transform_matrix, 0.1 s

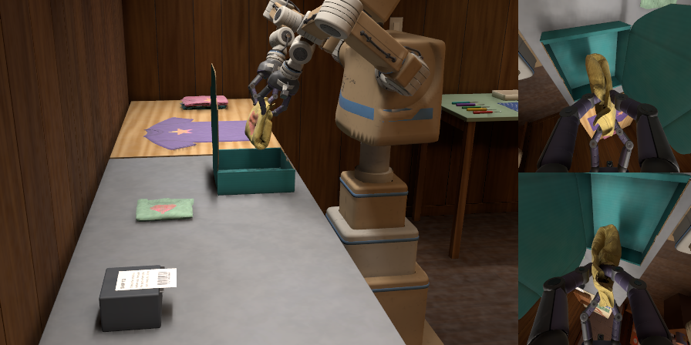R 372 -69 251, 34 43 -84, -93 0 -38, 2, tips 0 -19 145, 0 -1 144. L 370 55 251, 34 -42 -84, 93 0 37, 1, tips 0 12 146, 0 -6 147. Base. Camera 636 1751 628, -13 -94 -32, -99 14 0
right matrix: 0.160 -0.926 0.341 0.372 -0.905 0.000 0.426 -0.069 -0.395 -0.377 -0.838 0.251; gripper: 0.002; thumb: 0.000 -0.019 0.145; index: 0.000 -0.001 0.144
left matrix: 0.158 0.928 0.337 0.370 0.908 -0.002 -0.420 0.055 -0.389 0.372 -0.843 0.251; gripper: 0.001; thumb: 0.000 0.012 0.146; index: 0.000 -0.006 0.147
base: 0.000 0.000 0.000

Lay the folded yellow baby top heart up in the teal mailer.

right matrix: 0.161 -0.926 0.341 0.372 -0.905 0.000 0.426 -0.068 -0.394 -0.377 -0.838 0.251; gripper: 0.000; thumb: 0.000 0.006 0.132; index: 0.000 -0.033 0.119
left matrix: 0.158 0.928 0.338 0.370 0.907 -0.001 -0.421 0.055 -0.390 0.373 -0.842 0.251; gripper: 0.000; thumb: 0.000 -0.003 0.140; index: 0.000 0.015 0.136
base: -0.002 -0.016 0.000
